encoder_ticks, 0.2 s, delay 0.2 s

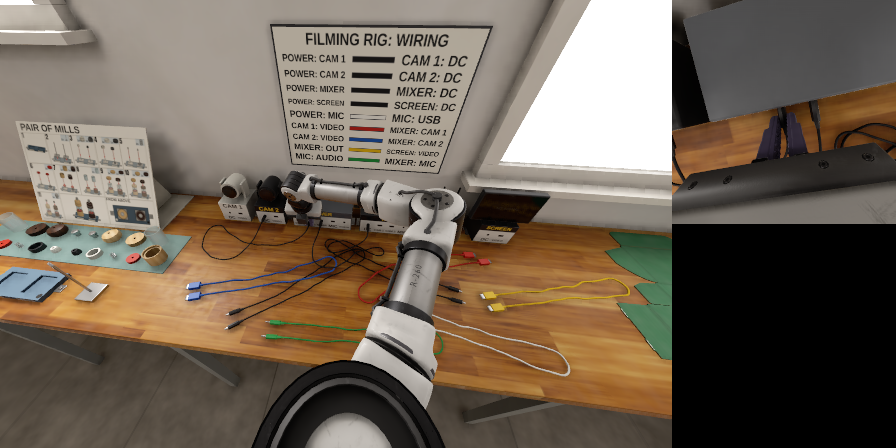R joints 28 96 -101 96 75 -72 73, 818 176 899, 35 -1 -94, -1 -100 1, 11. Torso joints 664. Base. Camera 251 10 1459, 71 8 -70, 12 -99 0
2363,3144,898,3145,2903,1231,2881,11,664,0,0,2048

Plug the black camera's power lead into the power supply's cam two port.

2363,3144,899,3146,2907,1229,2879,23,664,0,0,2048
